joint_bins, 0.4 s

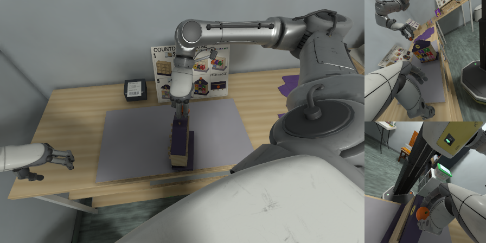R joints 49 73 -49 126 118 -81 -75, 429 -256 285, 1 -1 -100, -70 72 -2, 30, tips 15 26 134, 26 72 135, 7 73 135, -12 47 60. L joints 74 74 -102 110 -52 34 108, 474 195 241, 0 0 -100, 2 100 0, 68, tips 12 -9 134, 26 -93 136, 7 -93 136, -11 -44 71. Torso joints 870. Base. Head -33 55. Camera 115 -40 757, 48 -31 -82, -55 -84 0

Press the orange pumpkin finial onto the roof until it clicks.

132 115 124 137 125 122 130 38 128 128 128 128 128 128 128 128 128 128 128 128 128 128 128 128 128 128 128 168 128 128 128 128 128 128 128 128 128 128 128 128 128 128 128 128 128 128
